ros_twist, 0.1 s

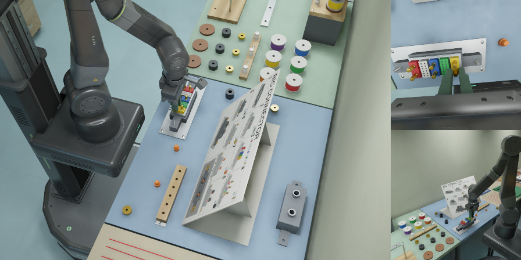R 294 104 71, 0 0 -100, -3 -100 0, 12. Base. Camera 604 -683 1188, -17 53 -83, 95 30 0

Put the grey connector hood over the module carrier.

twist: {linear: {x: 0.028, y: -0.011, z: 0.121}, angular: {x: -0.01, y: 0.01, z: -0.09}}
gripper: {position: 0.012}
cmd_vel: {linear: {x: 0.000, y: 0.000}, angular: {z: 0.00}}
